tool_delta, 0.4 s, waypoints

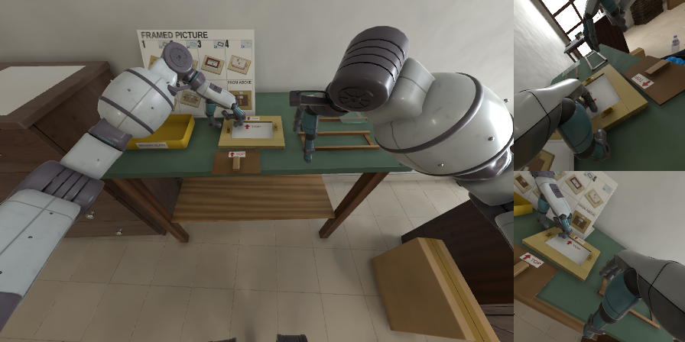R 134 324 386, -1 100 0, -3 0 100, 110, tips 21 -7 154, 30 123 155, 6 123 154. L -112 401 556, 7 100 0, -100 7 1, 27, tips 24 -25 133, 25 -91 135, 9 -54 93. Base. Camera 415, 0 77 64, 100 0 0

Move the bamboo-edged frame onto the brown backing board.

R500500500500500500499t500500500i500500500m500500500 L500500507500500500501t500500500i500500500m500500500
